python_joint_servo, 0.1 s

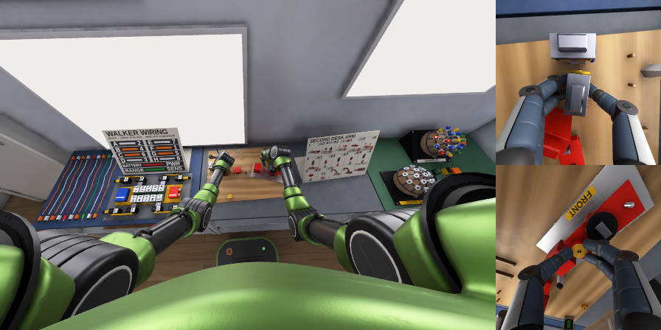R joints -3 10 77 24 -54 142, 580 -158 812, -1 0 -100, -84 -55 1, 15, tips 0 -17 145, 12 15 146, -12 16 146. L joints -18 21 50 -35 -36 -158, 625 137 764, 6 34 -94, 98 -18 0, 13, tips 0 15 144, 12 -15 146, -12 -15 146. Torso joints 715. Base. Camera 100 -5 1703, 49 -4 -87, -8 -100 0
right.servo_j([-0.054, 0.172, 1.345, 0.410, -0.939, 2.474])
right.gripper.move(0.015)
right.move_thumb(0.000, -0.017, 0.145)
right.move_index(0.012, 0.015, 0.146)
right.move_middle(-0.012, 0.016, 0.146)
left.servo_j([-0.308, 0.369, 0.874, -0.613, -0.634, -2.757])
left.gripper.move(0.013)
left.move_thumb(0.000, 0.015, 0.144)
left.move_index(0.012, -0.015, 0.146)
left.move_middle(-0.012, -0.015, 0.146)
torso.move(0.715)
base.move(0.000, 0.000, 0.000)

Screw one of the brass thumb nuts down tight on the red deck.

right.servo_j([-0.067, 0.154, 1.365, 0.342, -0.883, 2.598])
right.gripper.move(0.000)
right.move_thumb(0.000, -0.010, 0.143)
right.move_index(0.012, 0.012, 0.145)
right.move_middle(-0.012, 0.013, 0.145)
left.servo_j([-0.309, 0.368, 0.875, -0.613, -0.635, -2.757])
left.gripper.move(0.000)
left.move_thumb(0.000, -0.012, 0.130)
left.move_index(0.012, 0.013, 0.132)
left.move_middle(-0.012, 0.012, 0.131)
